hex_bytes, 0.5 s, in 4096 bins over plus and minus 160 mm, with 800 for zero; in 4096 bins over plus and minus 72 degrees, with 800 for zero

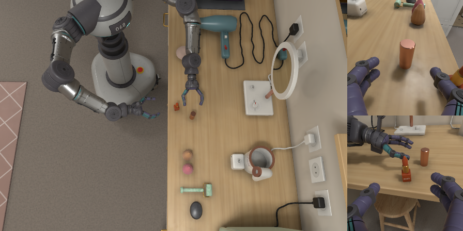R -17 1101 388, 93 30 23, 24 1 -97, 55, tips 0 -34 96, 8 33 97, -8 33 97. L 136 1140 419, 6 38 -92, -100 0 -6, 55, tips 0 34 97, 8 -33 97, -8 -33 97. Camera 1945, 5 95 30, 100 -5 0

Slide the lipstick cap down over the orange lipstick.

800800800800800800561800800800800800800800800800820823A0880680280E7D38007BE80080086B80080086B800
